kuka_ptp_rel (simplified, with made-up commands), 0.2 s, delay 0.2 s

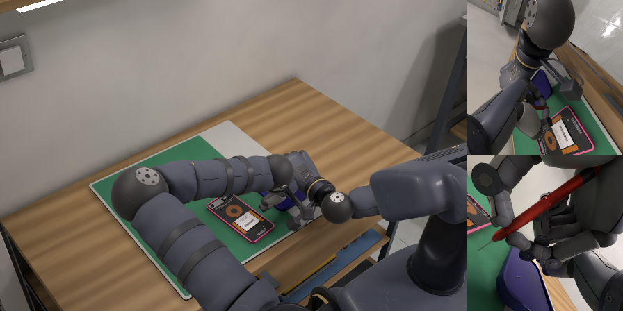R joints 66 34 -93 109 -23 -69 82, 624 -61 835, 77 -5 -64, 62 31 72, 0, tips 35 65 102, 21 42 64, 5 40 64, -10 38 59, -22 38 55. L joints 106 25 -112 111 65 -52 23, 515 21 838, 30 30 -90, -41 90 17, 0, tips 18 -36 107, 18 -57 108, 6 -45 63, -10 -42 56, -22 -42 51. Torso joints 559. Base. Camera -283 470 1796, 69 -31 -66, -39 -92 2

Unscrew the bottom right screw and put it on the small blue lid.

R: PTP_REL {A1 0.02, A2 -0.10, A3 0.00, A4 -0.06, A5 0.04, A6 -0.04, A7 -0.06}
L: PTP_REL {A1 -0.90, A2 0.88, A3 1.69, A4 -3.18, A5 10.40, A6 0.09, A7 -6.56}
